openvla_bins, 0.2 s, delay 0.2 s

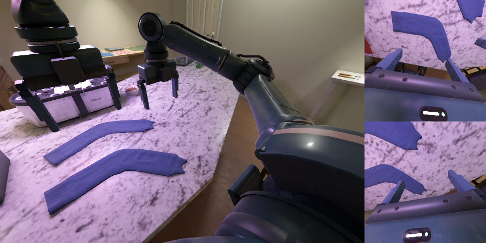R -72 -78 487, 2 80 60, 75 -41 52, 110. L -198 -18 294, 0 80 60, 75 -40 53, 110. Base. Head -41 37. Camera 1299, 0 -80 -60

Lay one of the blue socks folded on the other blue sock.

128 128 128 128 128 128 255 128 128 128 128 128 128 255 132 115 128 128 128
